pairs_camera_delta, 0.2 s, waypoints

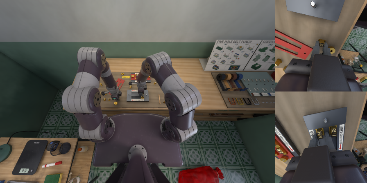R 28 10 843, 0 47 88, 0 88 -47, 28. L -178 61 827, 0 47 89, 1 89 -47, 15. Base. Head 0 62. Camera 794, 0 -47 -88

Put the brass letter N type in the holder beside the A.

R: position x=+0 y=+0 z=+1 rotation rx=+0.0 ry=-0.1 rz=+0.2 grip=+1 | L: position x=+0 y=+0 z=+0 grip=-10 | base forward=+0 left=+0 turn_left=+0.0 | head pan=+0.0 tilt=-0.1
